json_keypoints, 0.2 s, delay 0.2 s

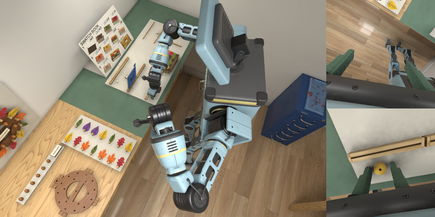R 370 -105 823, 0 1 -100, -25 -97 -1, 40. L 283 320 1229, 0 0 -100, 0 -100 0, 110. Base. Camera 260 647 2120, 2 -46 -89, -98 -16 6
{"right": {"points": [370.0, -106.0, 943.1, 377.5, -76.3, 823.3, 362.5, -134.3, 822.9]}, "left": {"points": [283.1, 319.9, 1348.7, 282.6, 254.6, 1228.9, 282.6, 384.6, 1228.5]}, "base": [0.0, 0.0, 0.000]}

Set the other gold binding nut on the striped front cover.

{"right": {"points": [370.0, -106.2, 943.9, 372.6, -95.7, 824.0, 367.6, -115.1, 823.9]}, "left": {"points": [282.9, 319.9, 1348.5, 282.4, 254.6, 1228.7, 282.4, 384.6, 1228.3]}}
